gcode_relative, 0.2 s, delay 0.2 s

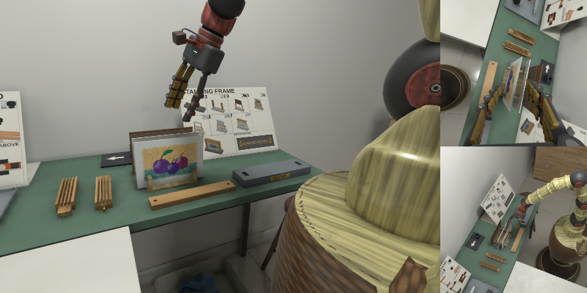R 542 34 1034, 36 22 -91, 93 -5 35, 62. Base. Camera 16 414 1163, 66 -67 -35, -71 -71 3

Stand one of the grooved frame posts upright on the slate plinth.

G91 G1 X18.9 Y28.8 Z-6.1 A-2.1 B3.2 C7.2 S61.5
